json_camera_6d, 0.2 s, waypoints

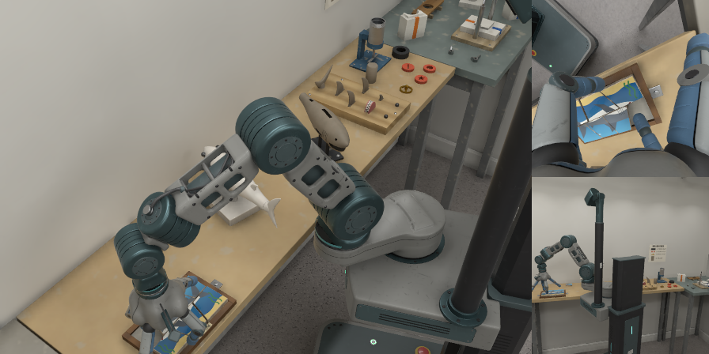R -187 304 1158, 8 70 71, -95 -16 27, 68, tips 0 -44 157, 117 0 144, 0 43 157, -118 0 143. Base. Camera 1058, -1 -74 -67
{"arm": {"position": [-0.187, 0.304, 1.158], "rotation": [-0.302, 0.695, -0.653, -0.950, -0.162, 0.267], "gripper": 0.068, "thumb": [0.000, -0.044, 0.157], "index": [0.117, 0.000, 0.144], "middle": [0.000, 0.043, 0.157], "ring": [-0.118, 0.000, 0.143]}, "base": [0.000, 0.000, 0.000]}

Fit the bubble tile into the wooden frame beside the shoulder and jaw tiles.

{"arm": {"position": [-0.197, 0.268, 1.164], "rotation": [-0.337, 0.687, -0.644, -0.938, -0.187, 0.292], "gripper": 0.069, "thumb": [0.000, -0.044, 0.157], "index": [0.123, 0.000, 0.138], "middle": [0.000, 0.044, 0.157], "ring": [-0.123, 0.000, 0.139]}, "base": [0.000, 0.000, 0.000]}
